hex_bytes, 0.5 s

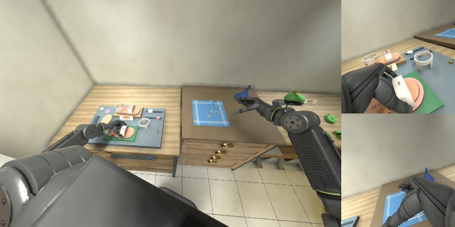R 313 385 361, -75 55 37, 46 5 88, 81, tips 13 -10 103, 18 89 104, 3 90 105, -11 90 102, -24 88 86. L -283 601 357, 44 90 0, -6 3 -100, 46, tips 12 2 105, 12 -74 106, 5 -37 53, -9 -35 47, -18 -35 43. Base. Camera 666, 0 78 63, 100 0 0

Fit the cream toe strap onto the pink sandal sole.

8008008008008008000008008008008008008008008008008008008008008008007E57F6835800800800A05800800800800800800800800800800800800800800800800800800
